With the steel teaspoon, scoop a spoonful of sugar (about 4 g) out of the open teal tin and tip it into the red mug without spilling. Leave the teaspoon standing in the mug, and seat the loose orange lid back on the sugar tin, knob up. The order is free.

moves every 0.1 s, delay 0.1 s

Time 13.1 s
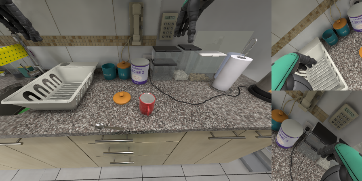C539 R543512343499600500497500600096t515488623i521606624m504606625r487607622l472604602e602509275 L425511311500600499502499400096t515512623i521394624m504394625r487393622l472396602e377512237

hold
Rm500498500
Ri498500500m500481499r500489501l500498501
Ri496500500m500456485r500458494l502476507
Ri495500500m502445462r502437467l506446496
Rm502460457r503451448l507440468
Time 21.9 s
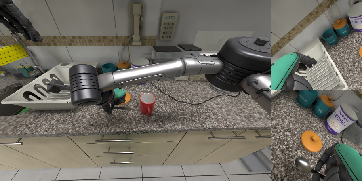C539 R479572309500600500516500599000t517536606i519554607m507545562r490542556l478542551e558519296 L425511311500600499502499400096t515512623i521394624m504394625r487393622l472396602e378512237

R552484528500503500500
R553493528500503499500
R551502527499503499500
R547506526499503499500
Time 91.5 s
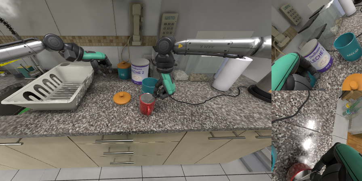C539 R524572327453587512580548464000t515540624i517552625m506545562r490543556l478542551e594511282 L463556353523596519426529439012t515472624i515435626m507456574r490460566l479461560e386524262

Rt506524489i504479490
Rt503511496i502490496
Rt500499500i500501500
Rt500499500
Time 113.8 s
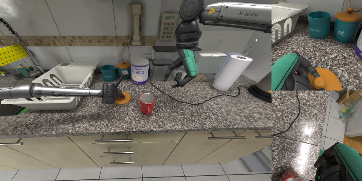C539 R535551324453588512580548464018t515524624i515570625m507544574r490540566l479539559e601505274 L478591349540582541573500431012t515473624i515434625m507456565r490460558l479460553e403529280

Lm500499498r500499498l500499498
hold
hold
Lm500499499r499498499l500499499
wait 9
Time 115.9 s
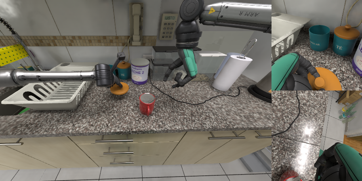C539 R535551324453588512580548464018t515524624i515570625m507544574r490540566l479539559e601505274 L475574355540582542573500431013t515473624i516434625m507455563r490457556l478458551e400522278

L470482546t501483495i502517495e502497501
L471483544t502481494i502519493e504496502
L473483541501500501500t503479493i503520492
L479487531
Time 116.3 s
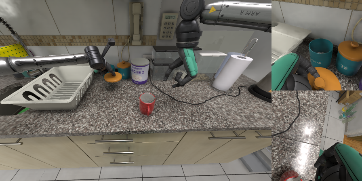C539 R535550324453588512580548464018t515524624i515570625m507544574r490540566l479539559e601505274 L463566374540582541573499431013t514472624i515435625m507455563r490457556l478458551e401521277

L486493521i503519493
L493497511
L498498504501500500500
hold
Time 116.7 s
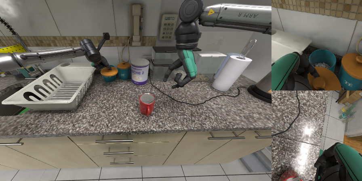C539 R535551324453588512580548464018t515524624i515570625m507544574r490540566l479539559e601506274 L456563384539582541572500431012t514472624i515435625m507455563r490457556l478458551e403521279

L500499499
hold
hold
hold
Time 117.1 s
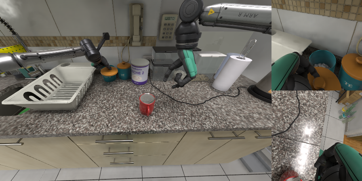C539 R535551324453588512580548464018t515524624i515570625m507544574r490540566l479539559e601506274 L456563384539582542572501431012t514472624i515435625m507455563r490457556l478458551e403521279

L500501499
hold
hold
hold
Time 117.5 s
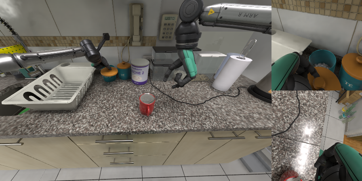C539 R535551324453588512580548464018t515524624i515570625m507544574r490540566l479539559e601506274 L456563384539582542572501431012t514472624i515435625m507455563r490457556l478458551e403522279

L496499511499500499500
L491498525498500498500
L485498538498500497500
L482498545498500497500
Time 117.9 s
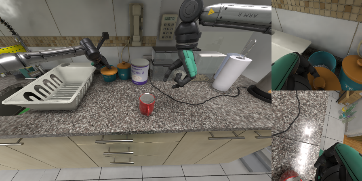C539 R535551324453588512580548464018t515524624i515570625m507544574r490540566l479539559e601506274 L455563389540582541572499431012t514472624i515435625m507455563r490457556l478458551e405522281

L482498545498500497500
L484498541498500497500
L488503529t504479494i503519494
L493509516500499499500
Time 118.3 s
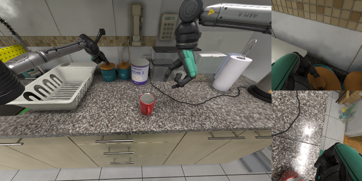C539 R535551324453588512580548464018t515524624i515570625m507544574r490540566l479539559e601506274 L448562407544581537572493431012t514472624i515435625m507455563r490457556l478458551e420526289

L497509507
hold
L499500500
hold
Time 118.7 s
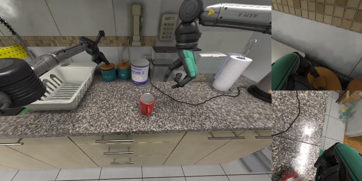C539 R535551324453588512580548464018t515524624i515570625m507544574r490540566l479539559e601506274 L446565411545581537572492431012t515472624i515435625m507455563r490457556l478458551e426529292

hold
L500500500
L499501501
L499502501
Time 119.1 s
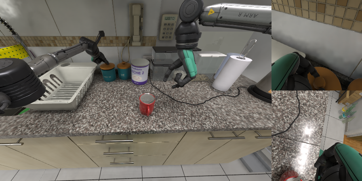C539 R535551324453588512580548464018t515524624i515570625m507544574r490540566l479539559e601506274 L446566411545581538572492431012t515472624i515435625m507455563r490457556l478458551e426529291

L499504500
L500505500
L500506500t503482495i503517495
L500505500t502489497i502511497
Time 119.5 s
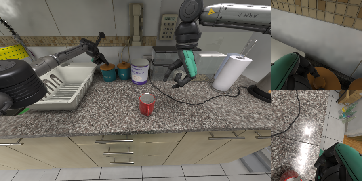C539 R535551324453588512580548464018t515524624i515570625m507544574r490540566l479539559e601506274 L445567412545581538572492431012t515472624i515435625m507455563r490457556l478458551e427530292

L500506499t501492498i501509498
L500500500t500491497i501510497
Lt500489497i501511497
L500500500
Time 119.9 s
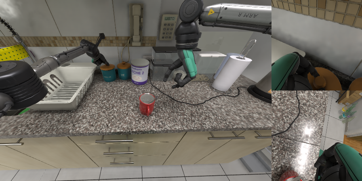C539 R535551324453588512580548464018t515524624i515570625m507544574r490540566l479539559e601506274 L445568412545581538572492431011t515471624i515436625m507455562r490457556l478458551e427531292

Lt501488497
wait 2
L500500500
L500500501
L500501501t501487497i502512497
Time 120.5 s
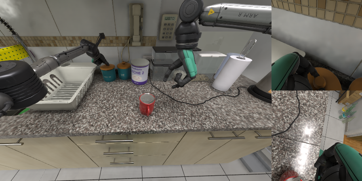C539 R535551324453588512580548464018t515524624i515570625m507544574r490540566l479539559e601506274 L445568412545581538572492431011t515471624i515436625m507455562r490457556l478458551e427531292

L500502501
Lt501485496i502513496
Lt501483495i503516495
Lt501481494i503518494
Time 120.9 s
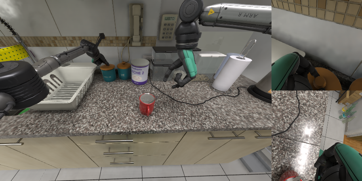C539 R535551324453588512580548464018t515524624i515570625m507544574r490540566l479539559e601506274 L445568412545581538572492431011t516471624i515436625m507455562r490457556l478458551e427531292

Lt501480493i503519493
Lt501479493i503520493
hold
L502501501
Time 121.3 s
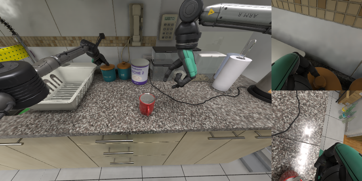C539 R535551324453588512580548464018t515524624i515570625m507544574r490540566l479539559e601506274 L445568412545581538572492431011t516471624i516436625m507455562r490457556l478458551e427531292

hold
L502501501
hold
hold
L501502500501500501500
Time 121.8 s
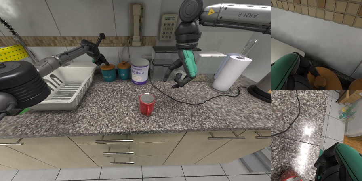C539 R535551324453588512580548464018t515524624i515570625m507544574r490540566l479539559e601506274 L446568412545581538572492431010t516470624i517436625m507455562r490457556l478458551e428531292

L501502499502500501500
L501502499502500501500
L501503499502501502500
L501503499502501502500
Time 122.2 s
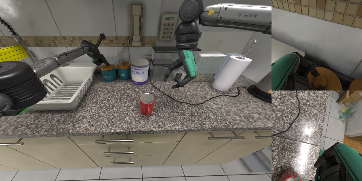C539 R535551324453588512580548464018t515524624i515570625m507544574r490540566l479539559e601506274 L446568412544581539572494431010t516470624i517436625m507455562r490457556l478458551e426531292

L501504500502500501500
L501504500
L501504500501500501500
Lt499481494
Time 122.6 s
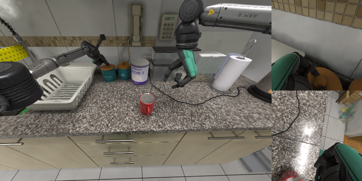C539 R535551324453588512580548464018t515524624i515570625m507544574r490540566l479539559e601506274 L446568412544580541572496431010t517470624i517435625m507455562r490457556l478458551e424531291

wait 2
L500503501
hold
L499503501
hold
L498503500
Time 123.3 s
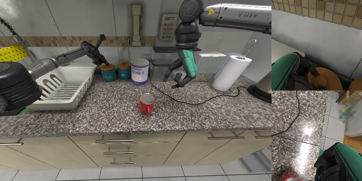C539 R535551324453588512580548464018t515524624i515570625m507544574r490540566l479539559e601506274 L446568412543580541572497431010t517470624i517435625m507455562r490457556l478458551e423531291

hold
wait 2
L499501501t497481494i502521492
L498500501
L497500501
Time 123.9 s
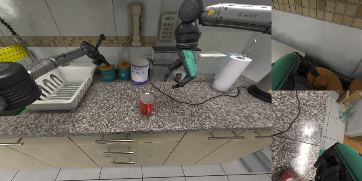C539 R535551324453588512580548464018t515524624i515570625m507544574r490540566l479539559e601506274 L445568412543580541572497431010t517470624i516436625m507455562r490457556l478458551e423531291

hold
L497501500
L497502500
hold
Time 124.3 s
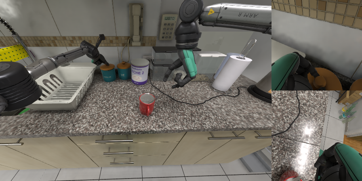C539 R535551324453588512580548464018t515524624i515570625m507544574r490540566l479539559e601506274 L445568412543580541572497431011t517471624i515436625m507455562r490457556l478458551e423531291

L498503500
L499504500
hold
hold
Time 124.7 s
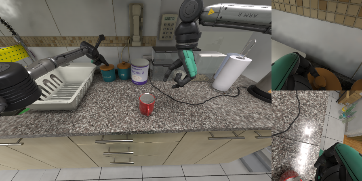C539 R535551324453588512580548464018t515524624i515570625m507544574r490540566l479539559e601506274 L444569412543580542572497431011t517471624i515436625m507455562r490457556l478458551e423531291

L499503501t497480494
L499501501
L499501502
hold
